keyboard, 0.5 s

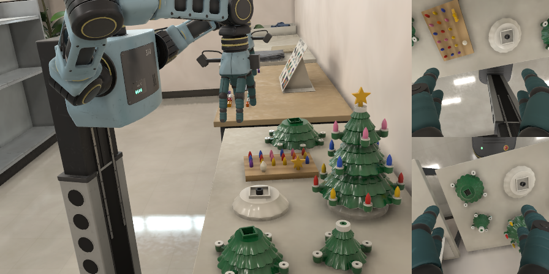R 53 268 938, 0 100 0, 33 0 95, 112, tips 19 -66 131, 19 66 131, -19 66 131, -19 -66 131. L 94 266 1284, 0 100 0, -32 0 -95, 112, tips 19 66 131, 19 -66 131, -19 -66 131, -19 66 131. Base. Camera 1406, -3 33 94, 100 9 0

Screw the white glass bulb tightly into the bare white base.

R> a5 r1 s5 q10 x16 thumb 0 12 0 index 0 -12 0 middle 0 -12 0 ring 0 12 0 L> d3 f24 w4 q9 x15 thumb 0 -12 0 index 0 12 0 middle 0 12 0 ring 0 -12 0
